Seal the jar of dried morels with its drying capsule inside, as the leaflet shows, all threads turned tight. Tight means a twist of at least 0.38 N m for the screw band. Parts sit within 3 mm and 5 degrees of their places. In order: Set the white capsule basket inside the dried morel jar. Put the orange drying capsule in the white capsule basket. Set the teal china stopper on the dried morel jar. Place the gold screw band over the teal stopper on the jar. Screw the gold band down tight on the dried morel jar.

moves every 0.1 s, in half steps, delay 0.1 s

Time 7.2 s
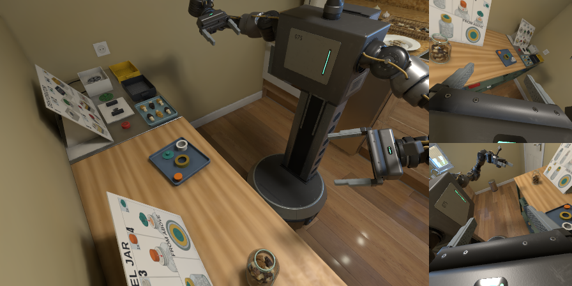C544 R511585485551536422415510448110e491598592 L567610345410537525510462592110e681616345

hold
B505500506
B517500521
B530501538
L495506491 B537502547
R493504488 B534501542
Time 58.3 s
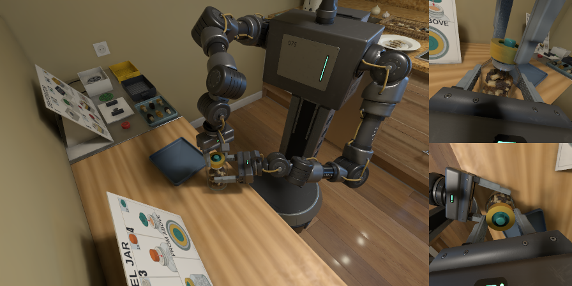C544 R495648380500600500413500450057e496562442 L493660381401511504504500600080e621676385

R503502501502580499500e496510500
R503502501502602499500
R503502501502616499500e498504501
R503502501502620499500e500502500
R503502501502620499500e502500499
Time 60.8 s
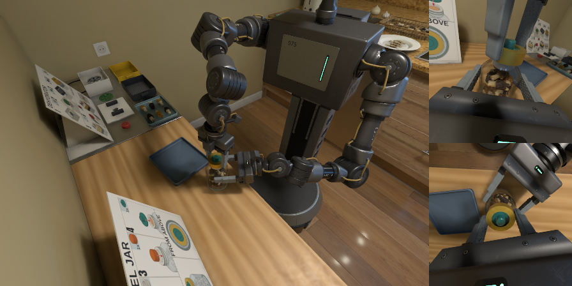C544 R495648381500600500573501432057e495565441 L493660381401512504504500600080e621676384

R503502496498506496500
hold
hold
hold
R498500501500496500500
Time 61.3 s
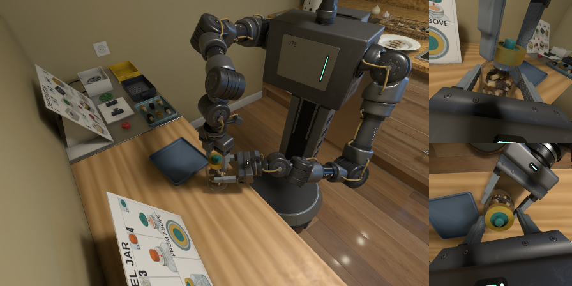C544 R496649380501600500570499428067e494566441 L493660381401512503503500600080e621676385

R498500501500478500500
R500500500500454500500
R500500500498424501500
R500500500498404501500
R498500501498392501500e511470503
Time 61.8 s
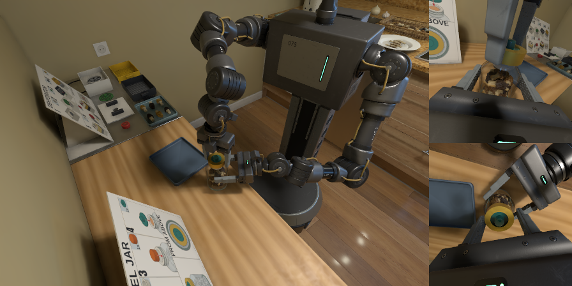C544 R496649380501600499591499458067e495565441 L493660381401512503503500600080e621676385

R500500500500390500500
R500500500500390500500
R500500500500390500500
R497500499498390501500
R498500501498390501500e501494502
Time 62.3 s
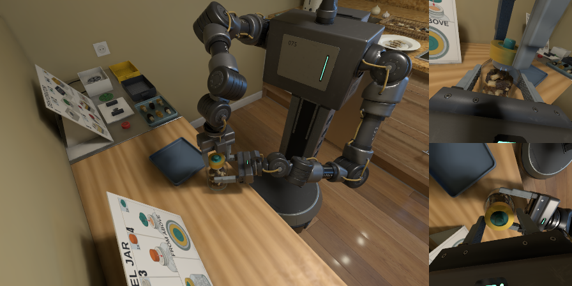C544 R496649381501600500588499547067e498559441 L493660381401511503503500600080e621676385

R500500500497390499500e496504500
R500500500499388498500
R497500499500390500500e502500499
R500500500498390501500
R500502500498390501500e498500501
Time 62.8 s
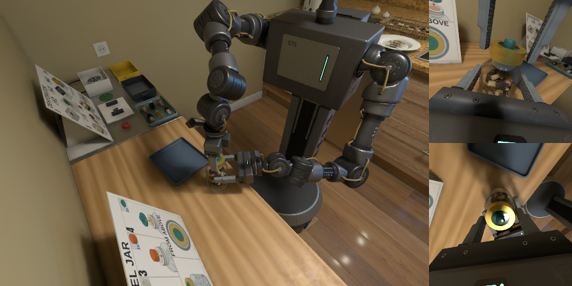C544 R496648380501600500516500599067e499558442 L493660381401511503503500600080e621676385

R500500500498390501500e500500500
R500500500500392500500e498504501
R499500498500390500500e500502500
R499500498499388498500e500500500
R500500500497388499500e498500501
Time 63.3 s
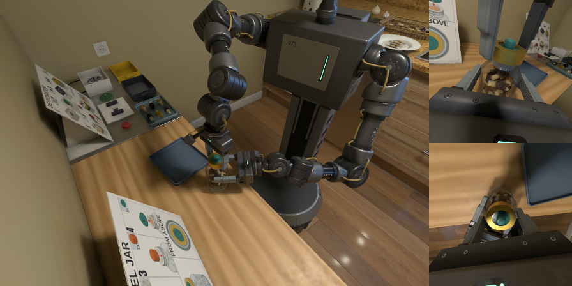C544 R496649380501600500430501572067e498558442 L493660381401511503503500600080e621676385

R500500500498390501500e498502501
R500500500498394501500
R499500498500414500500e500502500
R498500501500440500500
R498502501500470500500
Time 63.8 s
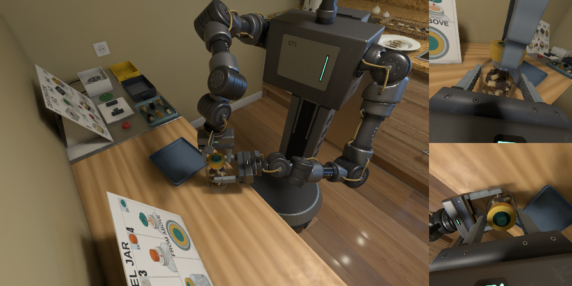C544 R496648380501600500400501497067e499557442 L493660381401511503503500600080e621676385

hold
R500500500500498500500
R500500500500500500479
hold
hold
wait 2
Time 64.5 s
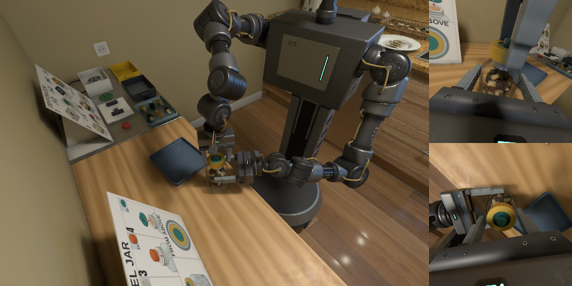C544 R496649380501600500401501488067e498558442 L493660381401511503503500600080e621676385

R500500500
hold
hold
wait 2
R503500501499522498500
R503500501502548499500
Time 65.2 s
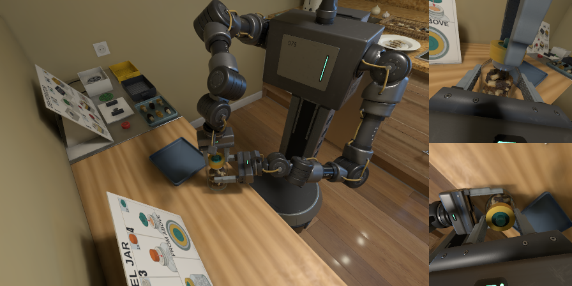C544 R495649380500600500401500489056e498558442 L493660381401511503503500600080e621676385

R503500501502578499500
R504500500502596499500
R504500500502608499500
R504500500501612497500
R504500500501612497500
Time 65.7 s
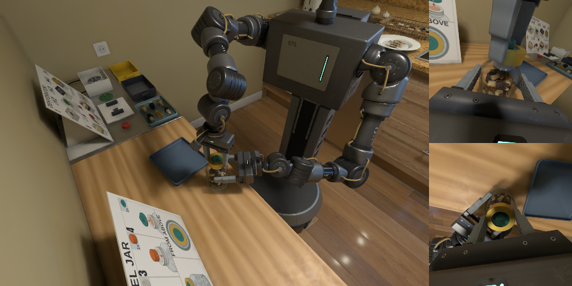C544 R495649380500600500418500557056e496562441 L493660381401511504504500600080e621676385

R504500500501612497500e495512498
R504500500501612497500e503500496
R504500500501612497500e503500496
R504500500501612497500e503500496
R504500500503612496500e504498498
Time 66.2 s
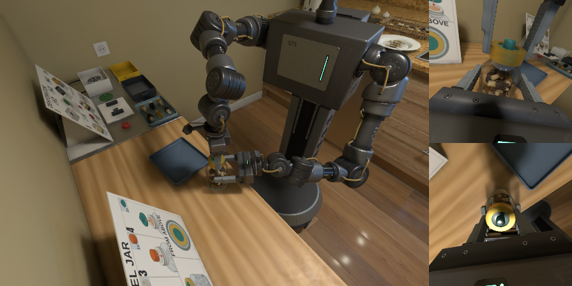C544 R495649381500600499496501600056e494565441 L493660381401511504504500600080e621676384

R504500500501614497500e500500500
R504500500501612497500e501504497
R504500498501612497500e502502499
R504500498501612497500e502502499
R504500498501614497500e500502500
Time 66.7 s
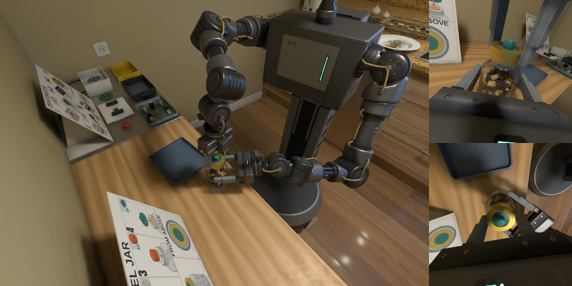C544 R495649381499600499578501562056e495565441 L493660381401512504504500600080e621676384

R504500498500610496500e500498500
R504500498500600496500
R504500498500586496500e496502502
R504500498500566496500
R504500498500550496500e498500501
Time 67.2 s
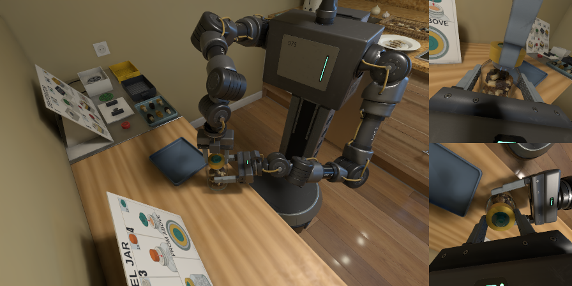C544 R495649381499600500599501485056e495565441 L493660381401512504504500600080e621676384

R504500498498534496500
R504500498500528496500
R504500498498522496500
hold
hold
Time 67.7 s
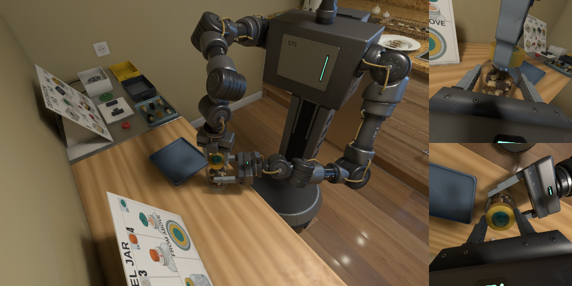C544 R495649381500600500594500467057e495565441 L493660381401511507507500600080e621675383

hold
L500500500500500500500
hold
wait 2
L500500500500500500500
hold
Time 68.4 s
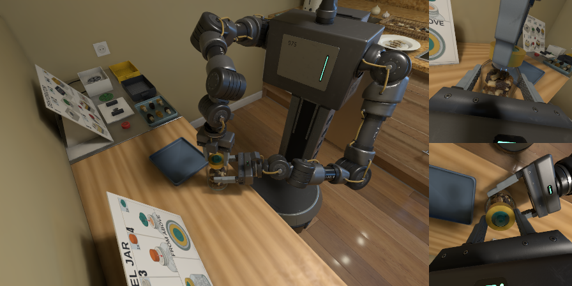C544 R495649381500600500594500465057e495565441 L493660381401511508508500600080e621675382

hold
hold
R502500499499502498528 L500500500500496500524
L498502496500492500500
L497502495501488497500
hold
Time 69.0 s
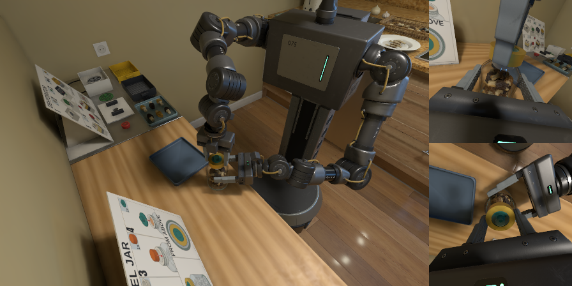C544 R496649381500600500593500464057e495565441 L493660381401512508508500600086e621675382

R500500500 L499500498500494500500
hold
L500500500500498500500
hold
R500494500 L506498499
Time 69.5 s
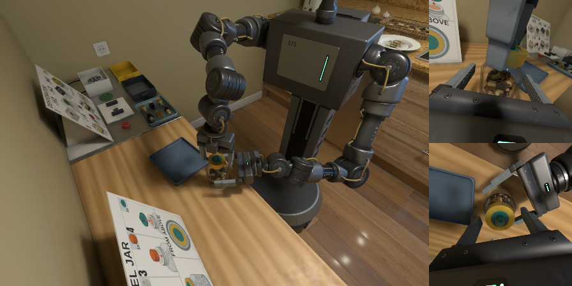C544 R496649380501600499593499463085e494565441 L493661380401512503503500600104e621676384

R500476500e508478502 L527496499
R500450500e516456505 L554494499
R500422500e523442508 L582490497
R501406502e527440508 L597486496
R501416502e529446507 L587488497
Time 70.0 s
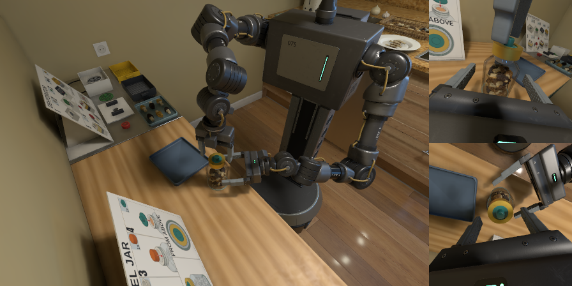C544 R495641380501600499593499463085e497559442 L502660380401513503503500600104e629677383

R500440500e526456506 L563492498
R498472501e517474502 L531496499
hold
R498500501
hold
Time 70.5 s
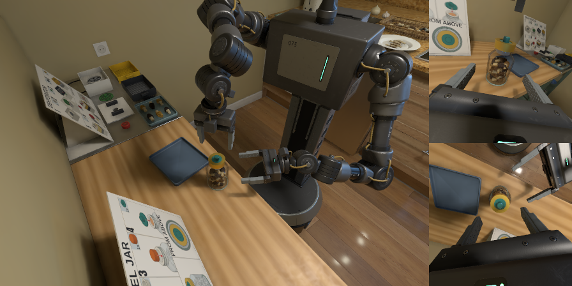C544 R496628380501600500593499463085e502550444 L516658380401512503503500600104e642677381

hold
hold
hold
R503498501
R505496502
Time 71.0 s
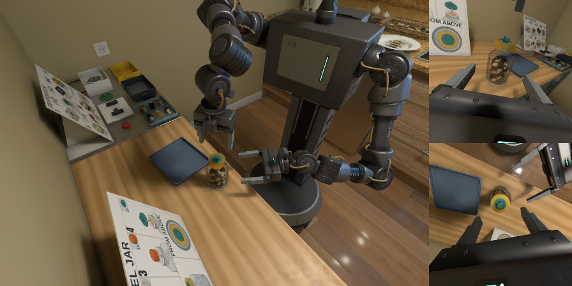C544 R495628380501600499593499463085e502550444 L516658380401512503503500600104e642677381

hold
hold
hold
hold
hold
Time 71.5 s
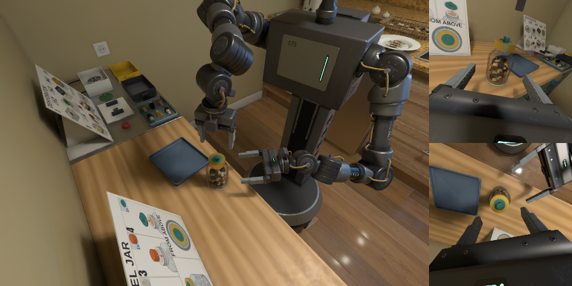C544 R496627381501600499593499463085e502549444 L516658380401512503503500600104e642677381

hold
hold
hold
hold
hold
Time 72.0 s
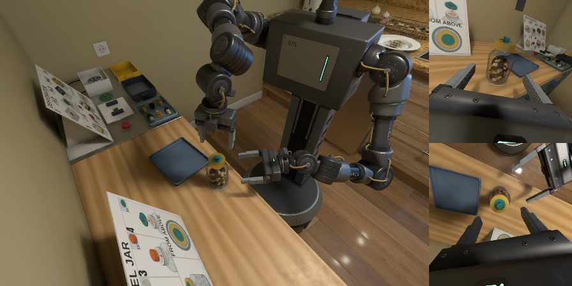C544 R496627381501600499593499463085e502549444 L516658380401512503503500600104e642677381

done
